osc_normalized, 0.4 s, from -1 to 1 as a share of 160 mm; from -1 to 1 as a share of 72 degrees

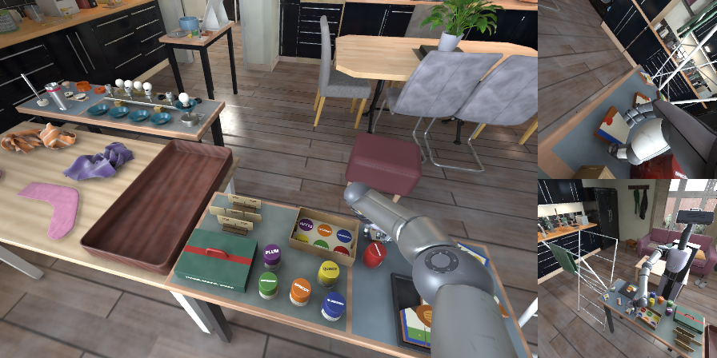R 607 -105 861, 0 0 -100, 16 -99 0, 36, tips 13 15 104, 20 65 105, 5 63 105, -8 34 53. Base. Camera 126 33 1501, 64 29 -71, 41 -91 0

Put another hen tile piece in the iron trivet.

[-0.132, -0.189, 0.174, -0.003, -0.001, -0.325, 0.48, 0.000, 0.000, 0.000, 0.004, -0.009, -0.001, 0.004, -0.009, -0.001, 0.000, 0.000, -0.008, 0.000, 0.000, 0.000]
